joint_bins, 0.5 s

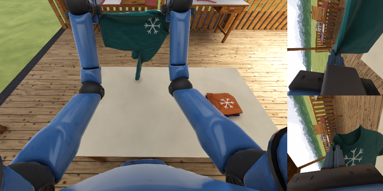R joints -6 61 88 -5 -85 -87, 809 -163 526, 90 0 -43, -43 0 -90, 6. L joints -2 61 90 -2 -86 -89, 805 200 526, 90 0 -43, -43 -1 -90, 4. Torso joints 645. Base. Head -3 54. Camera 103 -4 761, 58 -3 -81, -5 -100 0

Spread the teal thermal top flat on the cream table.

126 99 177 127 98 126 11 126 99 178 127 99 128 0 128 128 128 128 128 128
